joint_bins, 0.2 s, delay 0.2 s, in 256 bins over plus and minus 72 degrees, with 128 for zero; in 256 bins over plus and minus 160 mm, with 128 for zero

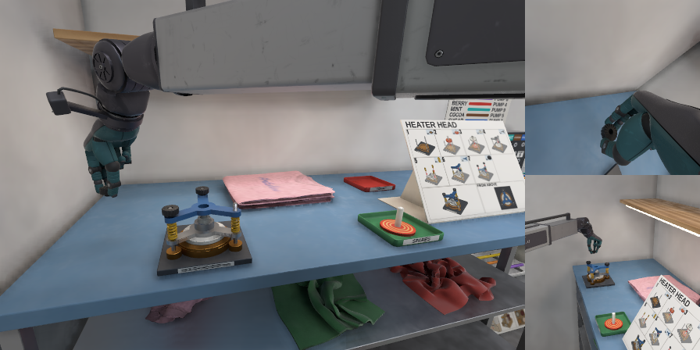R joints -52 89 208 -8 -54 15, 550 623 141, -2 -1 -100, 77 64 -2, 20, tips 15 28 122, 24 63 123, 6 63 123, -8 28 64, -17 31 56. Torso joints 715. Base. Camera 68 422 291, 95 -18 -26, -18 -98 2

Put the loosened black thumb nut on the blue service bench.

127 122 137 122 131 139 15 128 128 128 128 128 128 128 128 128 128 128 128 128 128 128 128 128 128 128
